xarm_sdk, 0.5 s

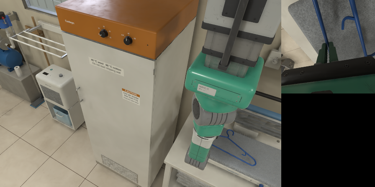R 369 -25 46, -1 -16 -99, 100 -9 0, 7. Base. Camera -560 -44 1232, 63 37 -68, 51 -86 0
arm.set_servo_cartesian([368.6, -25.0, 45.7, 179.9, 9.2, 84.8])
arm.set_gripper_position(54)
base.move(0.0, 0.0, 0.0)

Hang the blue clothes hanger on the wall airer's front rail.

arm.set_servo_cartesian([355.0, -13.1, 51.2, 175.8, 9.5, 84.1])
arm.set_gripper_position(3)
base.move(0.0, 0.2, 0.0)
